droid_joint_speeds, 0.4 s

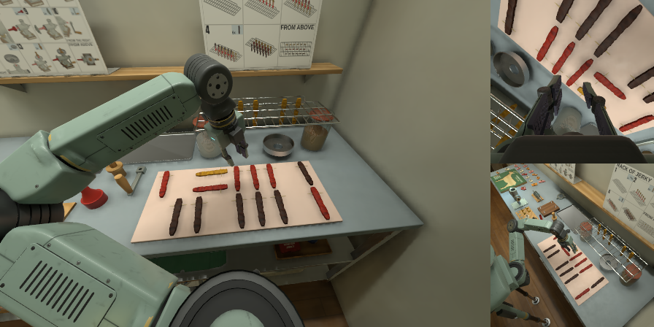R joints -69 105 60 122 67 90 -99, 622 -23 150, 23 -18 -96, -58 76 -29, 38. Torso joints 561. Base. Head -6 43. Camera 238 -9 476, 73 -8 -68, -11 -99 0

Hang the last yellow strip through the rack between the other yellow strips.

[-0.05, -0.05, 0.54, -0.28, -0.03, -0.27, -1.31, 0.69, 0.001, 0.000, 0.000, 0.000, 0.00, 0.00]
